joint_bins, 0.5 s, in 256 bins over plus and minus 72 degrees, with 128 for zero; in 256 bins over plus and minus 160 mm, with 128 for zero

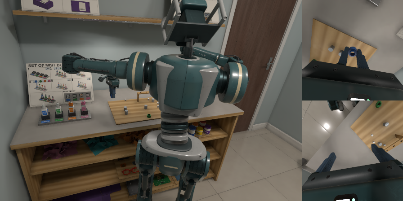R joints 91 14 -79 96 -87 101 -98, 416 3 256, 0 0 -100, 0 100 0, 110. L joints 81 97 -95 119 84 -78 -24, 309 440 122, 0 -1 -100, 73 68 -1, 25. Torso joints 441. Base. Camera -767 36 663, 89 11 -44, 17 -98 8

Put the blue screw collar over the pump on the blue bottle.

128 128 128 128 128 128 128 255 139 147 123 121 131 123 172 0 128 128 128 128
